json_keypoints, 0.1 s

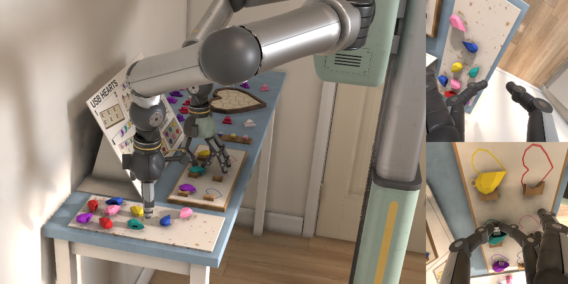R 412 -20 834, -7 7 -100, -100 2 7, 6, tips 0 -14 144, 23 78 145, 0 10 146, -23 78 145. L 446 362 918, 2 -5 -100, -39 92 -5, 33, tips 0 26 145, 23 -102 129, 0 -25 146, -23 -103 129. Base. Camera 77 1500 1669, 17 -88 -44, -97 -22 5
{"right": {"points": [419.6, -28.7, 953.5, 424.8, -20.5, 833.1, 398.5, -20.1, 834.9], "thumb": [0.0, -13.6, 144.1], "index": [23.0, 77.7, 145.3], "middle": [0.0, 10.5, 146.5], "ring": [-23.0, 77.6, 144.9]}, "left": {"points": [443.2, 367.1, 1037.4, 435.4, 385.7, 916.2, 456.0, 337.5, 918.8], "thumb": [0.0, 25.7, 144.5], "index": [23.0, -102.2, 129.4], "middle": [0.0, -24.5, 146.5], "ring": [-23.0, -102.7, 129.0]}, "base": [0.0, 0.0, 0.000]}

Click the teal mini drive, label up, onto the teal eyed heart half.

{"right": {"points": [419.6, -28.4, 953.7, 421.6, -20.2, 833.6, 401.7, -19.9, 835.0], "thumb": [0.0, -3.0, 140.2], "index": [23.0, 77.6, 145.4], "middle": [0.0, -5.9, 139.2], "ring": [-23.0, 77.2, 145.0]}, "left": {"points": [443.2, 367.3, 1037.2, 435.5, 385.9, 916.0, 456.0, 337.8, 918.6], "index": [23.0, -101.8, 129.8], "middle": [0.0, -23.3, 146.3], "ring": [-23.0, -103.4, 128.6]}}
